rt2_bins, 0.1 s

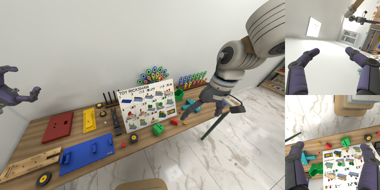R 306 -270 1087, 0 0 -100, 0 100 0, 126, tips 0 -74 146, 0 74 147. L 418 344 1230, 1 -89 45, -23 -44 -87, 59, tips 0 38 146, 0 -38 146. Base. Head -7 41. Camera 103 -9 1401, 75 -9 -66, -12 -99 0

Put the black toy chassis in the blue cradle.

0 128 128 128 128 128 128 0 128 128 128 128 128 128 126 110 109 147 155 117 136 128 128 128 128 128 128 128 128 128 128 128
